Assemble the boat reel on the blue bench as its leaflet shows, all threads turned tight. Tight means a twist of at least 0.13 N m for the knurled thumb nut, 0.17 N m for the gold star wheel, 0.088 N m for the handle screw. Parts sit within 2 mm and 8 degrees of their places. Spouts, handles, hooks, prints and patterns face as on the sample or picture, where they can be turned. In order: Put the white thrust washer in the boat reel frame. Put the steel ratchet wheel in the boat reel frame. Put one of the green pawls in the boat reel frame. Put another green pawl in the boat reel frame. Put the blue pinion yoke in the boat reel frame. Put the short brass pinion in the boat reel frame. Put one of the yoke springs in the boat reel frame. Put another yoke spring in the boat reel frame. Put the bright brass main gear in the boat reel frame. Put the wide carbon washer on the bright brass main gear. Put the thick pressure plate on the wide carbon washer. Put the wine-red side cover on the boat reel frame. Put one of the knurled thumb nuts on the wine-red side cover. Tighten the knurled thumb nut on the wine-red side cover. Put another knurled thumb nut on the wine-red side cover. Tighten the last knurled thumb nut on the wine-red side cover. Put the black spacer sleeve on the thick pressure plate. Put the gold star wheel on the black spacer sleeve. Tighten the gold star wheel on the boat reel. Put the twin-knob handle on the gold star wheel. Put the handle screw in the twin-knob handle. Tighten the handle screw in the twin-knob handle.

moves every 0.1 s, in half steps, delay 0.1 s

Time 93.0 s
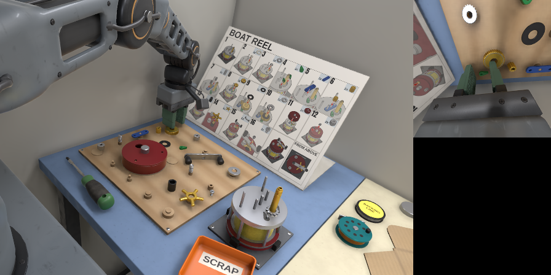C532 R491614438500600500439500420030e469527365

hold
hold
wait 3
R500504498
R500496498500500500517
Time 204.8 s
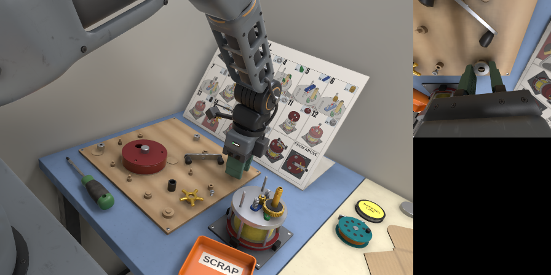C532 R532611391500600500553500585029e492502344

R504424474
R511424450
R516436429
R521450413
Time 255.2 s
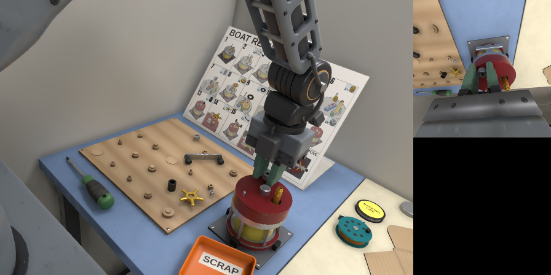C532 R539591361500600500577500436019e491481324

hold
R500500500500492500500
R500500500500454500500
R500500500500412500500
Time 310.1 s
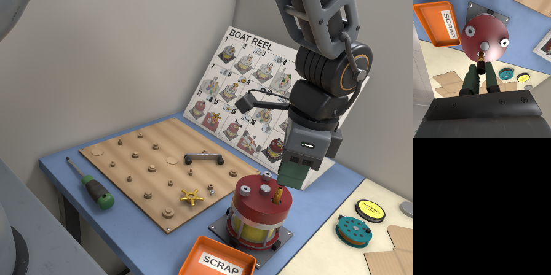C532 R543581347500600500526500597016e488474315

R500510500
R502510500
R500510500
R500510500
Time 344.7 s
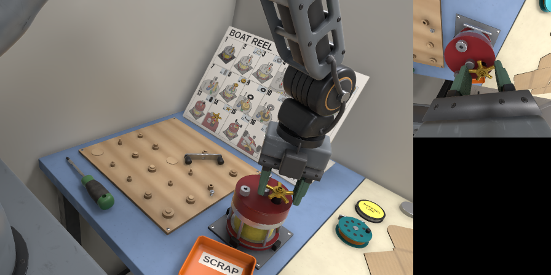C532 R541588348500600500597500474050e491477317

hold
R500500500500496500500
R500500500500468500500
R500500500500436500500
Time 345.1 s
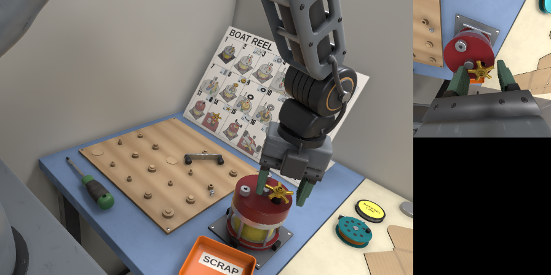C532 R542588347500600500598500479057e491477317

R498500500500420500500
R498500500500418500500
R500500500500418500500
R500502502500418500500
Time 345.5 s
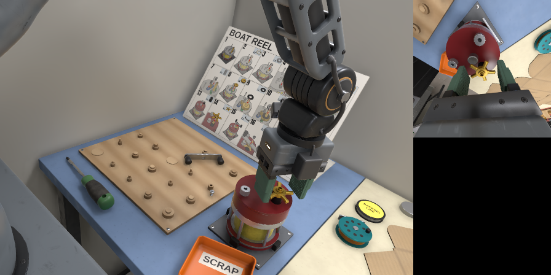C532 R541588348500600500593500537057e491477317

R500502502500418500500
R500500500500422500500
R500498500500448500500
hold
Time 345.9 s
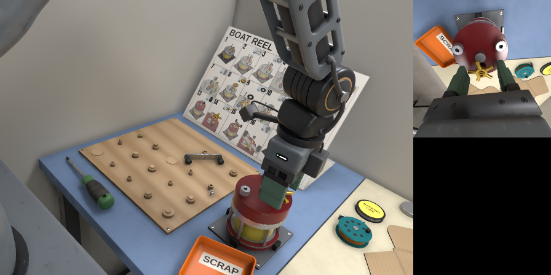C532 R541588348500600500557500582057e491477317

hold
R500500500500500500497
hold
hold
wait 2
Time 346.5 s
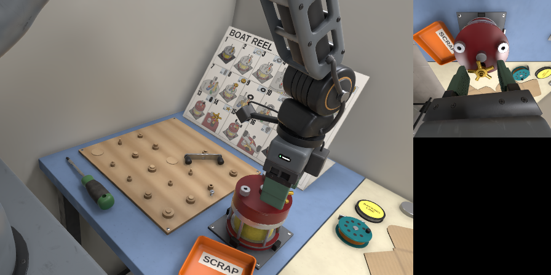C532 R541588348500600500554500584054e491477317

R500500500500500500497
hold
R500500500500500500497
hold
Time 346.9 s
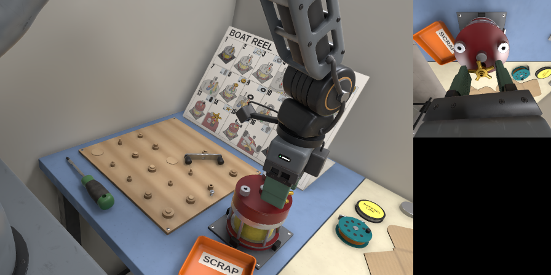C532 R541588347500600499554501584048e491477317

R500500502500500500497
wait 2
R500500502502504500500
R500500502502520500500
R502500502500536500500
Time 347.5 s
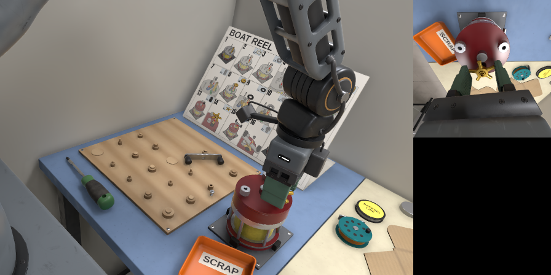C532 R541588347500600500556500583048e491477317

R502500502500546500500
R502500502500548500500
R502500502500548500500
R502500502500548500500
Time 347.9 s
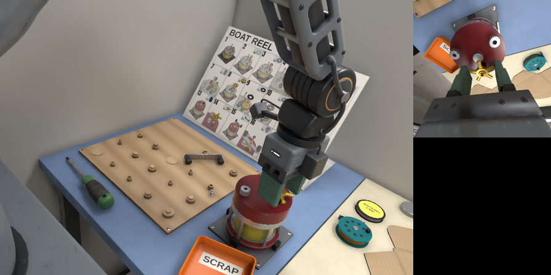C532 R541588347499600499580501560048e491477317

R502500502502550498500
R503500503502548498500
R503500503500532500497
R503500503500512500507
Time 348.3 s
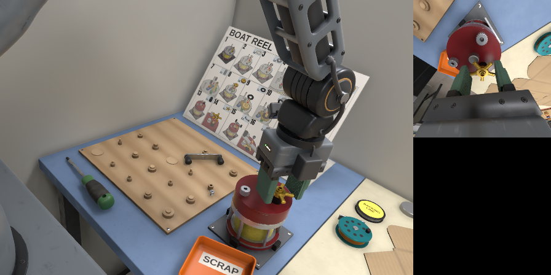C532 R541588347500600500595500531048e491477317

R502500502
hold
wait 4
R502500502502502500510
R502500502502502500504
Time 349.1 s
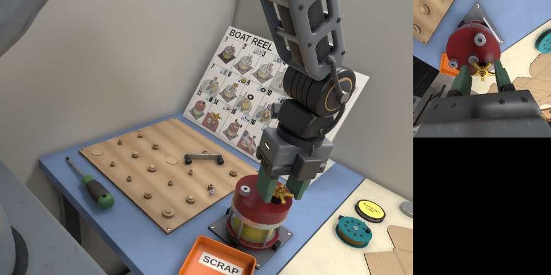C532 R541588347500600499596501529047e491477317

hold
R500500500500502498497
hold
R500500500500500500500
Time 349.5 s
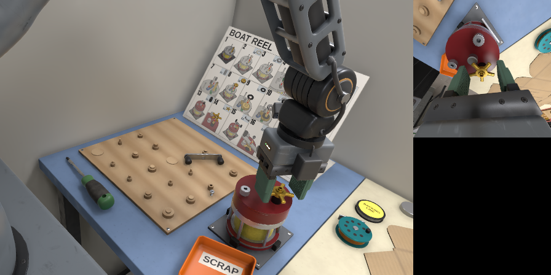C532 R541588348500600500596500527051e491477317

R500500500500500502497
hold
hold
R500490500
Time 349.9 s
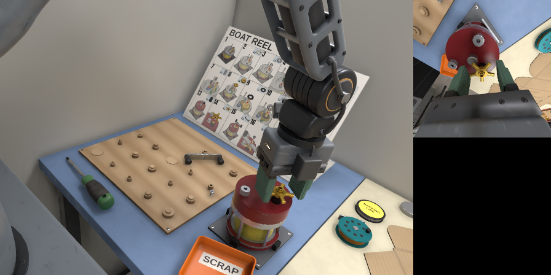C532 R541588348500600500596500527054e491477317

R500478500500498498500
R497466503500492498500
R492462508500484500477
R489478515500474500500
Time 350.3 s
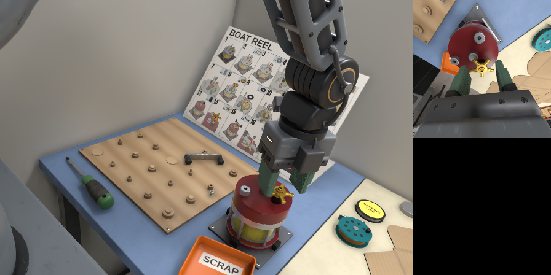C532 R541585348500600500596499529051e489475316

R486498518498468500500
R486508520498464502500
R484508520500462502500
R484508520500464500500
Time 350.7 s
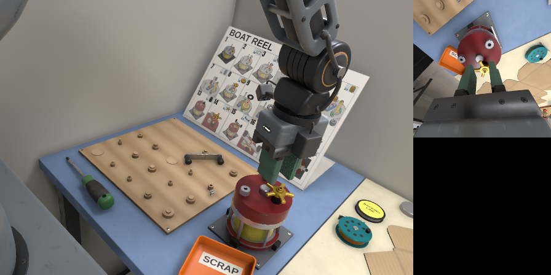C532 R538582352500600499586500551028e486474317

R484508520500464500500
R486508520500464500500
R486508520500464500500
R484508520500464500500
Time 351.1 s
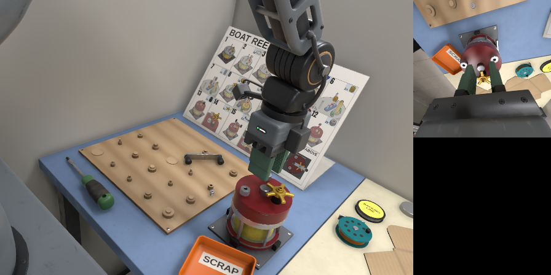C532 R535583355500600499571500570028e486474319

R484508520502464500500
R486508518502464500500
R486506520500464500500
R484508520500464500500
